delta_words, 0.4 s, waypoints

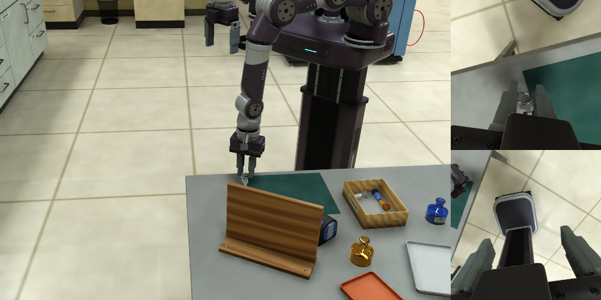R -4 440 1405, 0 100 0, -72 0 69, 94. L 75 765 1189, 0 100 0, 94 0 -34, 24. Base. Camera 795, 1 50 87, 100 -2 0

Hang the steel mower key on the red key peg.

R right 0 tipaway 0 L right 4 up 51 near 8 ccw 22 tipleft 1 close 2 B500500500
